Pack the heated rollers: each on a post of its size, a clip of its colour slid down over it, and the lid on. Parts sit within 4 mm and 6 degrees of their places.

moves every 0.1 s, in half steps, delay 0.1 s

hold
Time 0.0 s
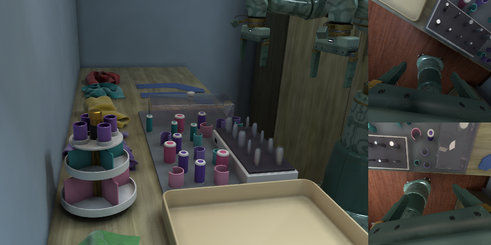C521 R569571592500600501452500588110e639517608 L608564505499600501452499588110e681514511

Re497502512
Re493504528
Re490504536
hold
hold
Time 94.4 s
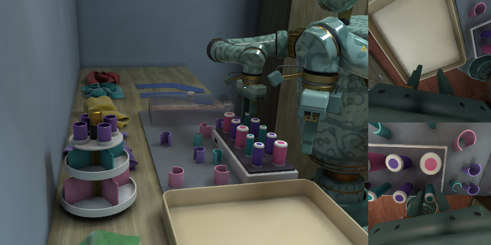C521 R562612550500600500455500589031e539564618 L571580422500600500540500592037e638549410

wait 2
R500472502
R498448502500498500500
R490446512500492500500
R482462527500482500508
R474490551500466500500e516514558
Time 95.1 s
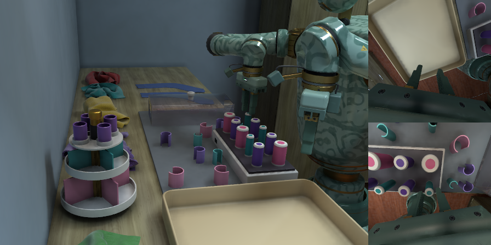C521 R561604551500600500451500587031e538557621 L571580422500600500540500592037e638549410

R473520570500450500504e527544576
R485546576500442500500e538564581
R499560567500442502500e543568572
R509562551502450502500e539562552
R510556537502462502500
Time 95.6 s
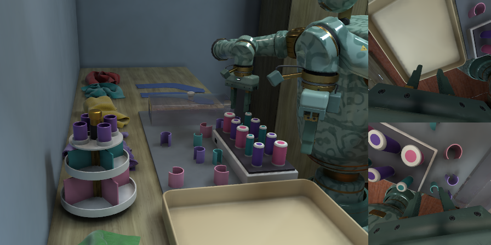C521 R557612568500600499417501556043e548572640 L570580422500600500540500592037e638549410

R507534517500480500500
R503512506
hold
hold
R502522502
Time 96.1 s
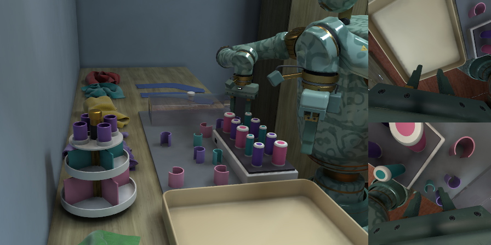C521 R558618572500600500411500545043e551576642 L571580422500600500540500592037e638549410

R502546502500502500500
R502548502
R502536500
R500524500
R500514500500500502474
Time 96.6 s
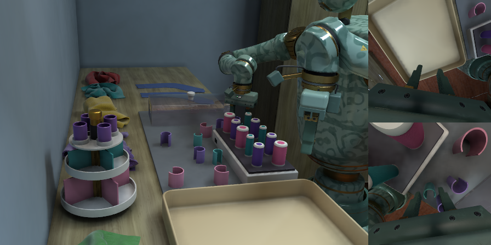C521 R558628572500600500411500546043e554583643 L571580422500600500540500592037e638549410

hold
R502500500500500500500
hold
R500494500
R500468500500504500500
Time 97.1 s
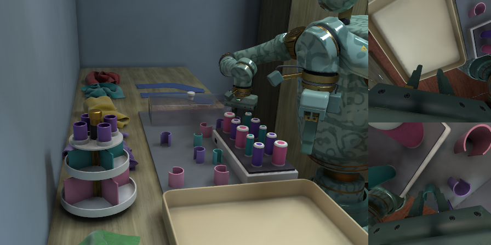C521 R558629572500600500411500546028e554583643 L570580422500600500540500592037e638549410

R500436498500512500500e477458494
R496414490500532500500e467436483
R495406481500550500500e459418477
R493408469500560500500e459412462
R494418456500564498500e463416452
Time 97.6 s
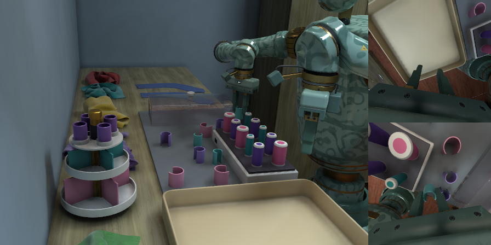C521 R557608568499600500431500572028e545565638 L571580422500600500540500592037e638549410

R502432441500564498500e464422435
R512446431500562500500e468430422
R527470430500554500500e475450423
R533490442500542500500e482470434
R525500467498522500500
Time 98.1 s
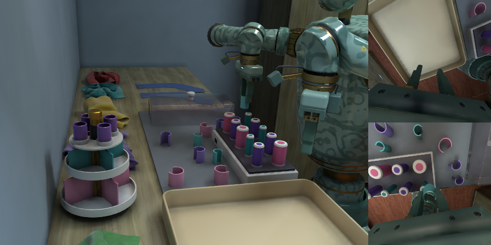C521 R561597551500600501475499597028e538549619 L571580422500600500540500592037e638549410

hold
hold
R500500500500500498500
hold
hold
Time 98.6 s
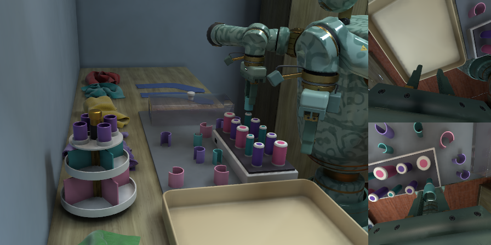C521 R562597550500600500478500598028e538549617 L570580422500600500540500592037e638549410

R502514502
R502530502
R500542500
R500550500
R502566500e503560504
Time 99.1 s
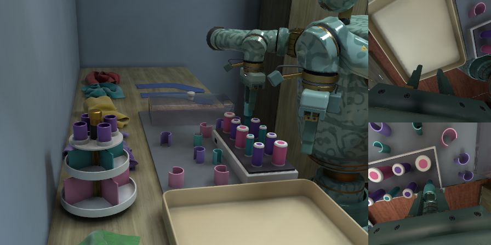C521 R562604550500600500478500598028e538554617 L571580422500600500540500592037e638549410

R500580500e507574503
R500576500
R500560500
R500538500
R500522500500500500510
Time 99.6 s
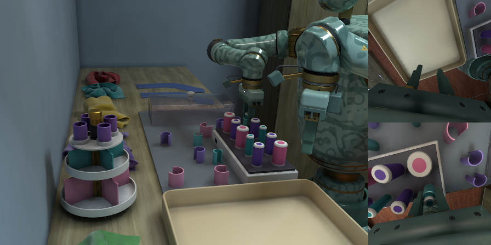C521 R562617550500600500478500597028e539566618 L571580422500600500540500592037e638549410

R500510500500500500509
R500502500
R500490500
hold
hold
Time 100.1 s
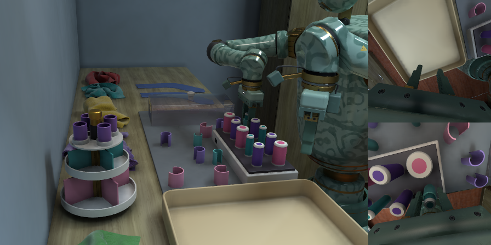C521 R562617550500600500478500597037e539566618 L571580422500600500540500592037e638549410

hold
hold
hold
R502468500
R500438502500498500500
R494416503500488500500e494440503
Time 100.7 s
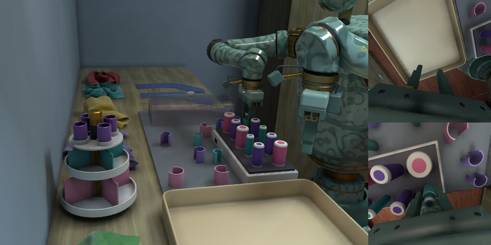C521 R562613550500600500478500597037e538560618 L570580422500600500540500592037e638549410

R483410509500478500507e500444510
R461424519500466500500
R436446527500454500510
R419480534500446500500
R411508538500442500504
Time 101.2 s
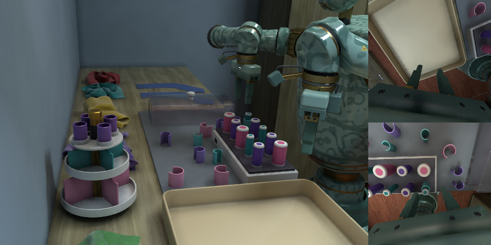C521 R552594554500600499451501587054e540553626 L571580422500600500540500592037e638549410

R415536537502442500500e514566534
R423554534502442502500e516580524
R432572530500444502500
R446580526500448502500
R463580519500458502500
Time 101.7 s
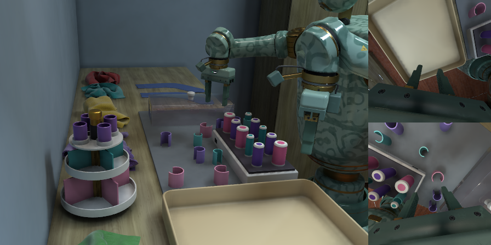C521 R532607563501600500414501551058e544573632 L570580422500600500540500592037e638549410

R477570510500468502500
R490542504500482502500
hold
hold
R502500500
